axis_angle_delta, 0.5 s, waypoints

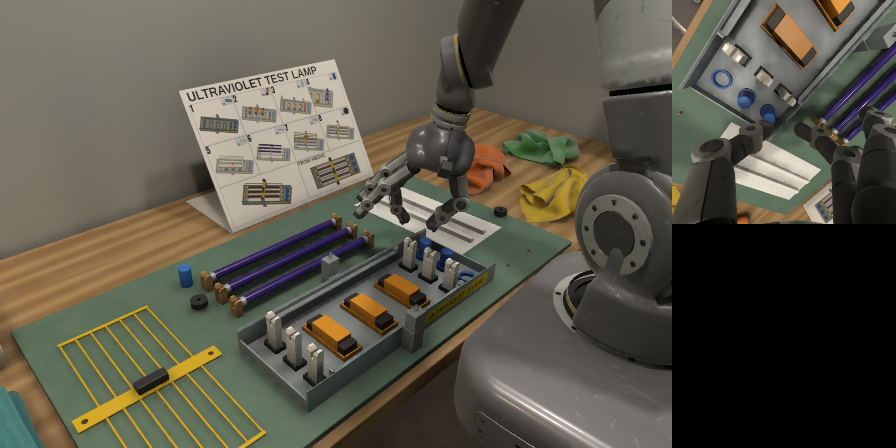R 451 -204 105, 14 10 -98, 80 57 17, 29, tips 0 -28 175, 30 104 172, 0 24 178, -30 106 171. Base. Camera -7 495 565, 59 -63 -50, -72 -69 1

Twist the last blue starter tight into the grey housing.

position: 8.8 12.8 1.0; rotation: -0.06 0.06 1.00 30.7; gripper: 3.4; thumb: 0.0 -0.1 0.1; index: 0.0 2.1 -1.4; middle: 0.0 0.3 0.1; ring: 0.0 1.8 -1.4
base: 0.0 0.0 0.0
